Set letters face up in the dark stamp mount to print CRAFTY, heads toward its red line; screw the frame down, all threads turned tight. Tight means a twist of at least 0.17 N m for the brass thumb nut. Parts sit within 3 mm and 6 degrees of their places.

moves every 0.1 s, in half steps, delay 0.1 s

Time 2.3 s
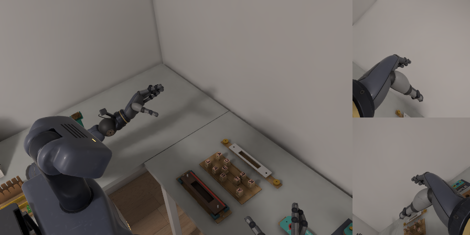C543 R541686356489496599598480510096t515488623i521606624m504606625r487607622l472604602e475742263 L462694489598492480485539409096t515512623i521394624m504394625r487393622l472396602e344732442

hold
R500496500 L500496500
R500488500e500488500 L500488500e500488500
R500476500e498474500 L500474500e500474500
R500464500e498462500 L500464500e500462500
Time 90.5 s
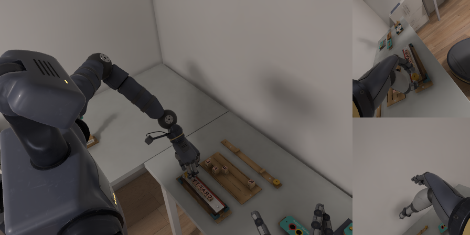C543 R539644332509496600598480491096t515488623i521606624m504606625r487607622l472604602e457700253 L484751446503600496436505577031t515477624i524430625m507430626r490459565l478461558e417651490

L501498496500458498500r500501501
L502498498498466500500e544460497
L500500500500468500500e522482497
L498502502502468500500e504498499
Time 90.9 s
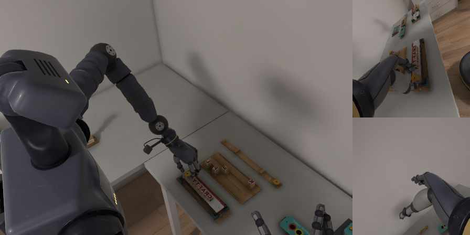C543 R540644331509496600598480491096t515488623i521606624m504606625r487607622l472604602e457700253 L485751445504600496417506555031t515477624i524430625m507430626r490460566l479461559e422642490

L496502501502470500500
L498500500500468500500e498504500
L502498498498444500500e480530500
L504500497500410500500e459564500
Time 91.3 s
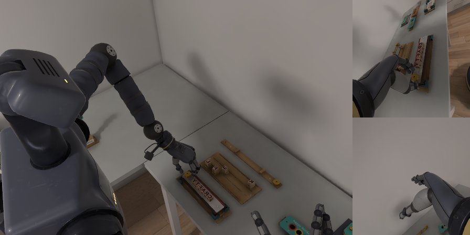C543 R539644332509496600598480491096t515488623i521606624m504606625r487607622l472604602e457700253 L485751446506600498404506529031t515477624i524430625m507430626r490460566l479461559e423642490

L496508499500392502500
L494514501500386502500
L500512498502384500500
L503506495502384500500e569576461
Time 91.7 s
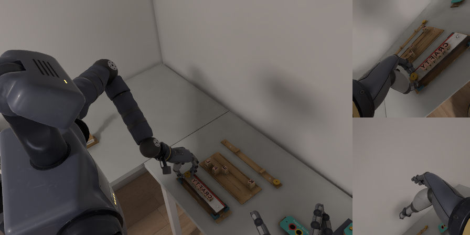C543 R539643332509496600598480491096t515488623i521606624m504606625r487607622l472604602e457700253 L484753446504600502412504452031t515477624i524430625m507430626r490460566l479461559e421657488

L505500495502384498500
L505498497502384498500e565564451
L502500498502394500500
L504500499502410500500e545538460
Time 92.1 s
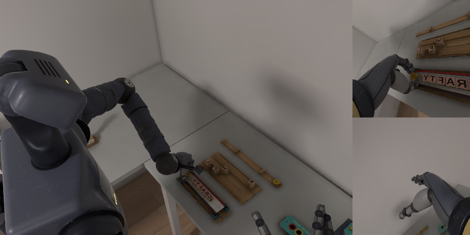C543 R540644331509496600598480491096t515488623i521606624m504606625r487607622l472604602e457700253 L484753445501600505468505405032t515477624i524430625m507430626r490460566l479461559e434672479

L504502497500438500500
L504500497500468500500
hold
hold
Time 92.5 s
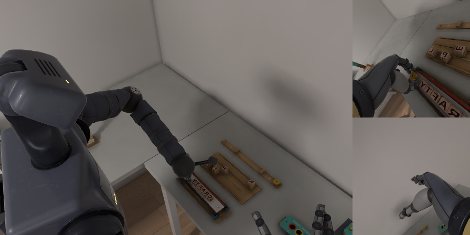C543 R540644331509497600598480491096t515488623i521606624m504606625r487607622l472604602e457700253 L484753445499600505515505401032t515477624i524430625m507430626r490460566l479461559e440678473

hold
hold
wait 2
Lt500496500i500505500m500506500
hold
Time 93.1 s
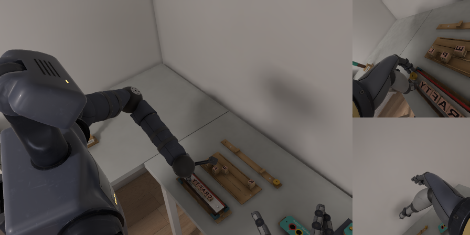C543 R540644331509496600598480491096t515488623i521606624m504606625r487607622l472604602e457700253 L484753445499600505516505401031t515476624i524430625m507430626r490460566l479461559e440678473

Lt500496500i500505500m500506500
Lt500496500i500505500
L500500500i500503500m500500499
Lt500497500i500500499m500500499
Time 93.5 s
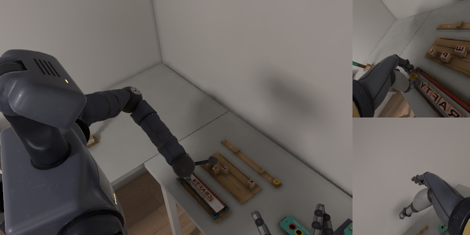C543 R540644332509496600598480491096t515488623i521606624m504606625r487607622l472604602e457700253 L484753445499600505516505401021t515471624i524436626m507435626r490460566l479461559e440678473

Lt500496500
Lt500501500i499501500
Lt500497499i499505500m500503499r500500499
L500500500500498500500t500493498i499507499m499505498r500500497l500500498
L500500500500506500500t501490497i499507498
L500500500500532500500t501493498i499504499m500503499r500500497l501500497e495482513
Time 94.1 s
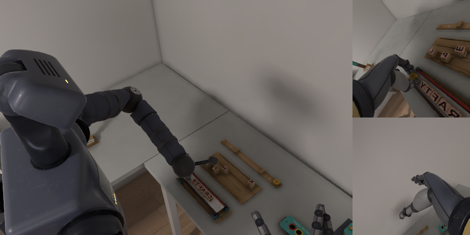C543 R540644332509496600598480491096t515488623i521606624m504606625r487607622l472604602e457700253 L484753445499600505516505401019t515470624i524436626m507435625r490460566l479461559e440678473

L498500500500560500500r500500497
L496500503500586498500t500495499l501499498e471454537
L496500503500602498500r500500497l500500498
L499500504500608500500e446438546
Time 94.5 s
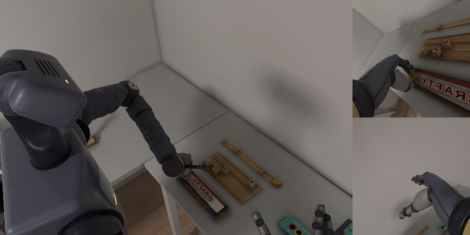C543 R540644331509496600598480491096t515488623i521606624m504606625r487607622l472604602e457700253 L484754445501600505476505403018t516469624i523437626m506436625r490460562l479460556e437672478

L498500502500608500500t499492498i500505499m500503499r500499497l500500498
L499500504500608500500t499490497r500499497l500499498e414450537
L499500504500608500500i499505498m500504499l500499498e406460528
L499500506500608498500r500499498l500499498
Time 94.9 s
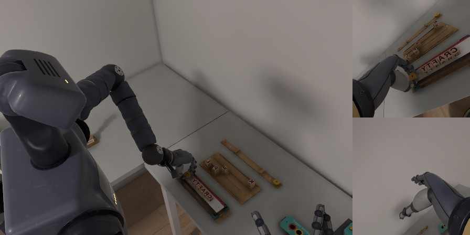C543 R540644331509496600598480491096t515488623i521606624m504606625r487607622l472604602e457700253 L484754445504600503414505450017t516469624i524438626m506436625r490459558l478460553e423660486

L501500506498608498500e456458513
L503500505498608500500r500499499l500499499
L507498503500608498500
L507498503500608498500
